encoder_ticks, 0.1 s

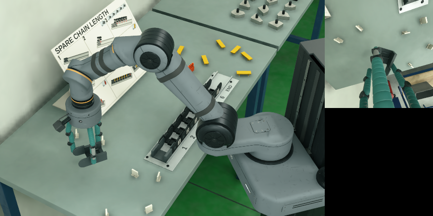R joints 6 21 30 97 -16 61 66, 561 -194 97, 2 -1 -100, -94 34 -2, 78. Torso joints 716. Base. Camera 639 940 1272, -20 -72 -67, -96 27 0
2116,2292,2391,3148,1865,2740,2800,78,716,0,0,2048

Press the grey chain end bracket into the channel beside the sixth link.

2156,2327,2330,3250,1876,2703,2702,69,716,0,0,2048
